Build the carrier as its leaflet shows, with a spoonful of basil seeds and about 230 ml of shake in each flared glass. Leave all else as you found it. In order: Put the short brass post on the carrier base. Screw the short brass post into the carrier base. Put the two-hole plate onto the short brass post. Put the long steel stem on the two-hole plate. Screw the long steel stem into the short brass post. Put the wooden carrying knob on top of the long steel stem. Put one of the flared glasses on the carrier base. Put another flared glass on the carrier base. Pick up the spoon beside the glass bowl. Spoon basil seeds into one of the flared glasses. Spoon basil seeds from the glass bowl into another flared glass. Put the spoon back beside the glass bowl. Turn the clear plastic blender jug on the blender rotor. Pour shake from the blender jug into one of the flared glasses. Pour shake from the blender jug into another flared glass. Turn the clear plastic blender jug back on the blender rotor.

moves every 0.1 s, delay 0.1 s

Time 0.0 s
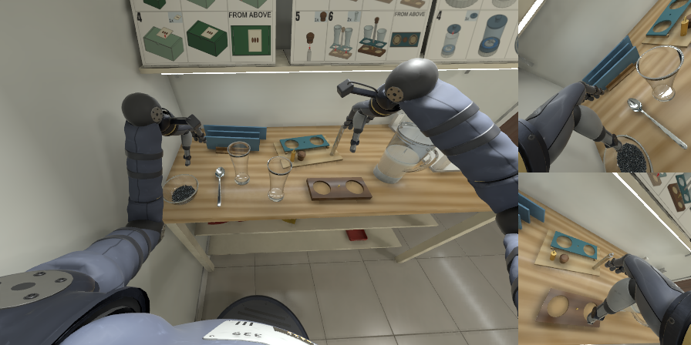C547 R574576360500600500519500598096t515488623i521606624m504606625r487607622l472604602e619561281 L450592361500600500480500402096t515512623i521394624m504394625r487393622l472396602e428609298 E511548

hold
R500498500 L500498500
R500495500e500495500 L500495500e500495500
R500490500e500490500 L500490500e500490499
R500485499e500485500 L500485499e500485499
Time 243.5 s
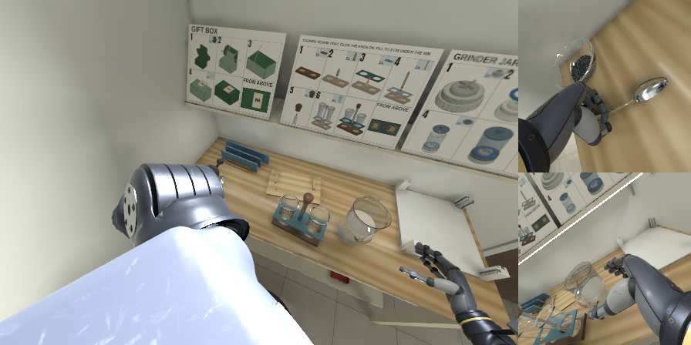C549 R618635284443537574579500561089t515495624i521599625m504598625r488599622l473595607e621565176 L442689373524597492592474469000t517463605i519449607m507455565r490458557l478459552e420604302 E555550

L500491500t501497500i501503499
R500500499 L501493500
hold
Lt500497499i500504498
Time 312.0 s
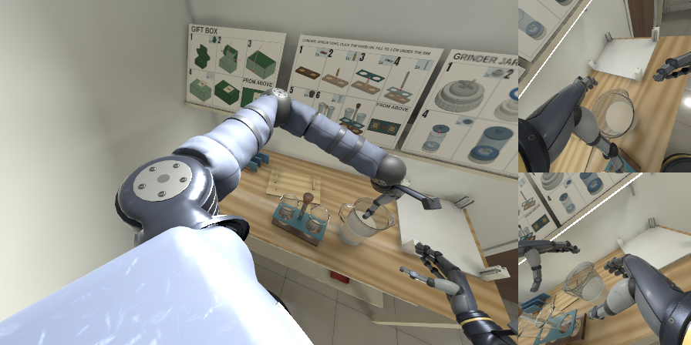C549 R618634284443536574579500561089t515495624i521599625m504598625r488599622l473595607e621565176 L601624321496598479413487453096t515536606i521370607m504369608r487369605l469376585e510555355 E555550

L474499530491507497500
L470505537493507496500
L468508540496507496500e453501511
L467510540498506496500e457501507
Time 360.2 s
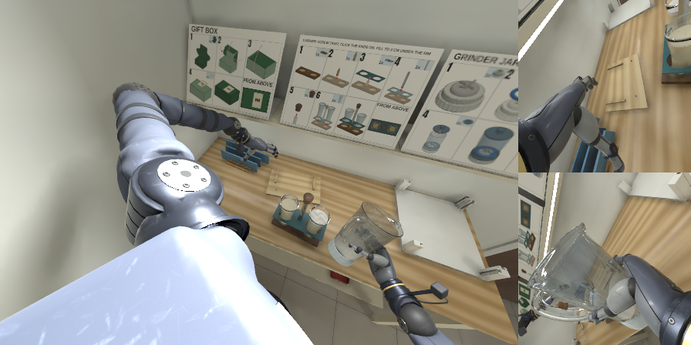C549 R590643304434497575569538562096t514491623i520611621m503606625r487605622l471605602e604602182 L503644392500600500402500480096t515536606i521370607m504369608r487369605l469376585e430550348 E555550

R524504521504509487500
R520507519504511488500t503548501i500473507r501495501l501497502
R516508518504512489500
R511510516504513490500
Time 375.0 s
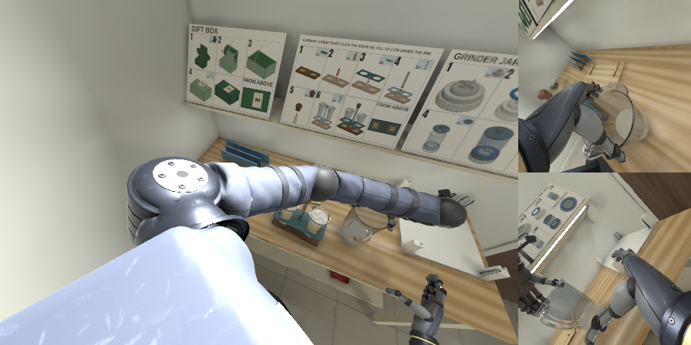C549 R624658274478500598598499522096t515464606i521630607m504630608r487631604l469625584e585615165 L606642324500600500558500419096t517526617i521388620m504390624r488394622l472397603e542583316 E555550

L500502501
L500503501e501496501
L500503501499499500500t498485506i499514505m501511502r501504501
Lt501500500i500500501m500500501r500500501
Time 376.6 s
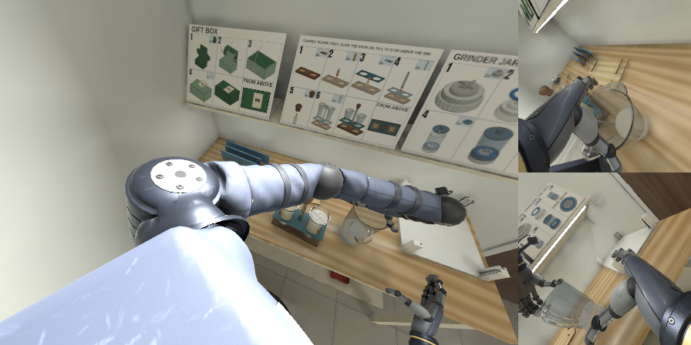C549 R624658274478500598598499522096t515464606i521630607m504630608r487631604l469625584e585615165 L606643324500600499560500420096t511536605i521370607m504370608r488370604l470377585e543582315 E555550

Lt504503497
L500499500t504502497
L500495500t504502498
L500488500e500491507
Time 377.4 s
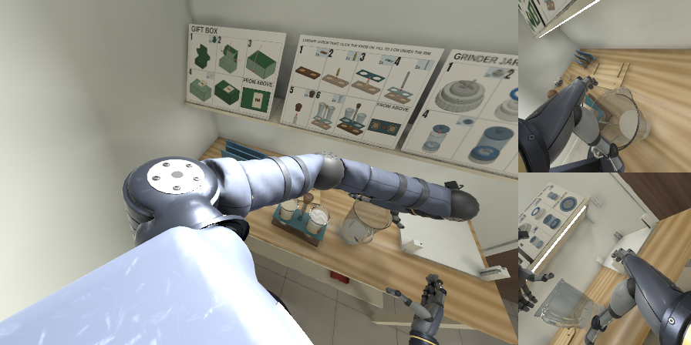C549 R624658274478500598598499522096t515464606i521630607m504630608r487631604l469625584e585615164 L605630324500600500557500418096t515537605i521370607m504370608r488369604l470376584e543575321 E555550

L497474494500510500500e498477516
L496477493500512500500e496479516
L495480492500515500500e496481515
L495480491500517500500e495478515
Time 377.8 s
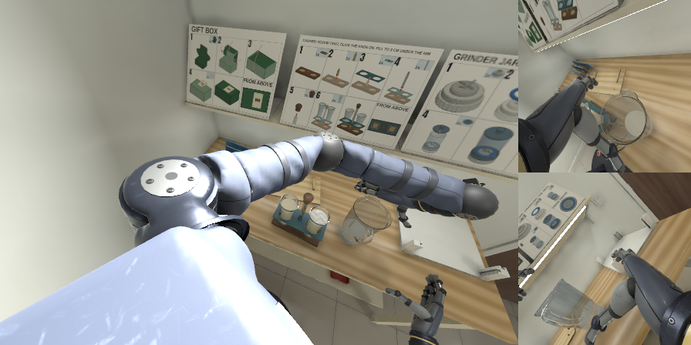C549 R624658274478500598598499522096t515464606i521630607m504630608r487631604l469625584e585615165 L604622321501600500542500409096t515536606i521370607m504370608r488369604l470376584e541566328 E555550

L494480490500518501500e495473514
L494480489499518501500e496470512
L494480490499517500500e494469512
L494481491500517500500e494471510
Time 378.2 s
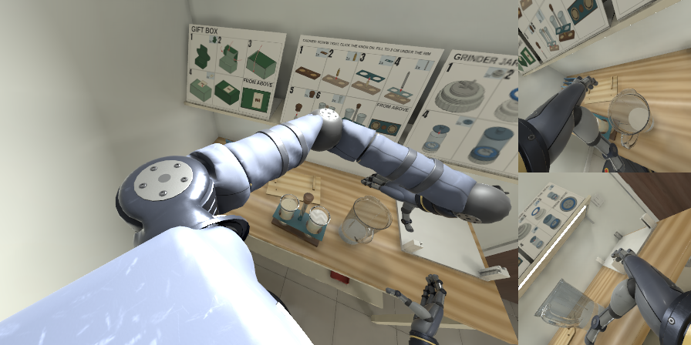C549 R624658274478500598598499522096t515464606i521630607m504630608r487631604l469625584e585615165 L601613316500600500517500401096t515536606i521370607m504370608r488369604l470376584e539554334 E555550

L495482491500516500500e493472508
L495483491500515500500e494476506
L496485492500513501500
L497489494499510501500
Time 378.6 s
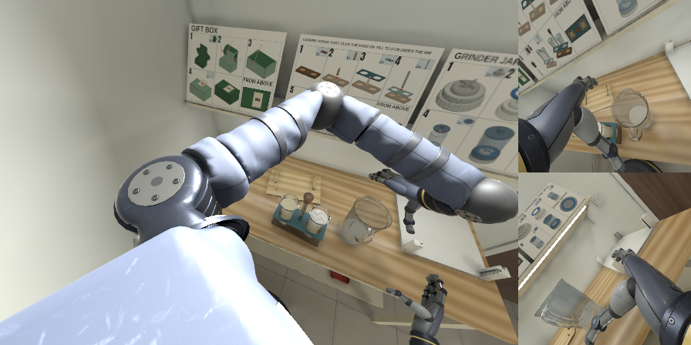C549 R624657274478500598598499522096t515464606i521630607m504630608r487631604l469625584e585615164 L599605313500600501494501400096t515536606i521370607m504370608r488369604l470376584e536543336 E555550

L499494497499506500500
L500497500
L500499500
hold
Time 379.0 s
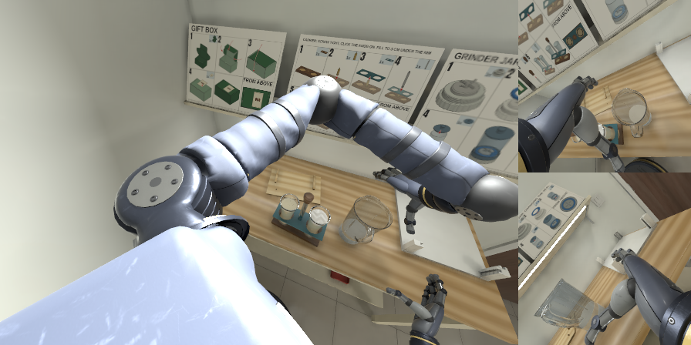C549 R624657274478500598598499522096t515464606i521630607m504630608r487631604l469625584e585615164 L599604312500600500489500401096t515536606i521370607m504370608r488369604l470376584e535542337 E555550

hold
hold
hold
hold
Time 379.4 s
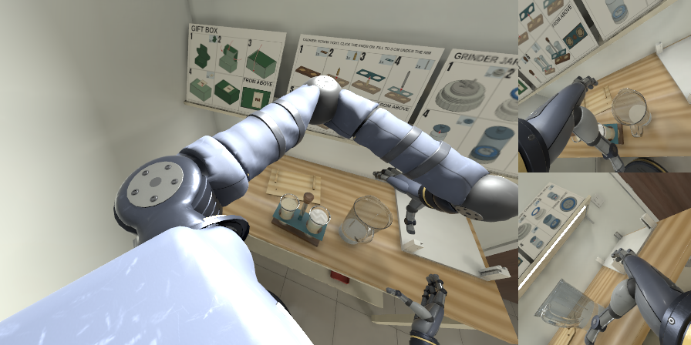C549 R624657274478500598598499522096t515464606i521630607m504630608r487631604l469625584e585615164 L599604312500600500489500401096t515536606i521370607m504370608r488369604l470376584e535542337 E555550

hold
hold
hold
hold
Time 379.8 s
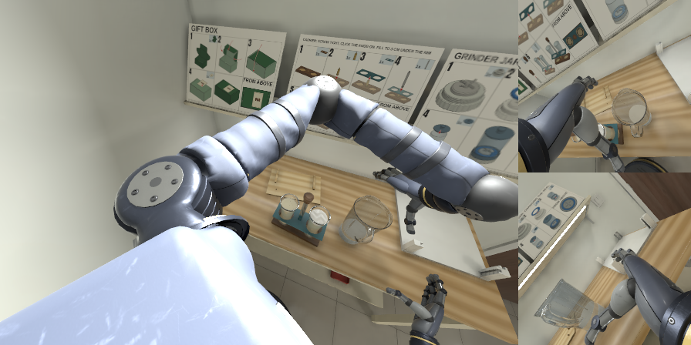C549 R624657274478500598598499522096t515464606i521630607m504630608r487631604l469625584e585615164 L599604312500600500489500401096t515536606i521370607m504370608r488369604l470376584e535542337 E555550

hold
hold
hold
hold
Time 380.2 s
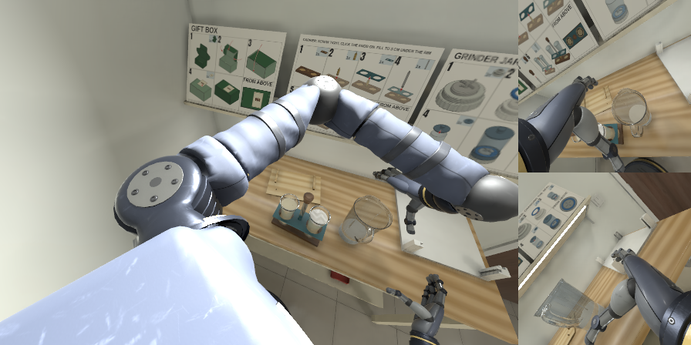C549 R624657274478500598598499522096t515464606i521630607m504630608r487631604l469625584e585615164 L599604312500600500489500401096t515536606i521370607m504370608r488369604l470376584e535542337 E555550

hold
hold
hold
hold
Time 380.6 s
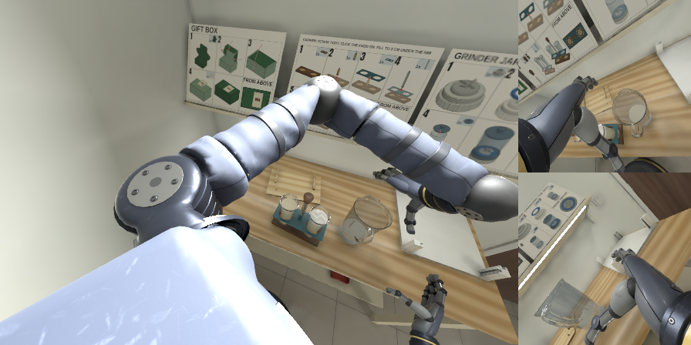C549 R624657274478500598598499522096t515464606i521630607m504630608r487631604l469625584e585615164 L599604312500600500489500401096t515536606i521370607m504370608r488369604l470376584e535542337 E555550

done
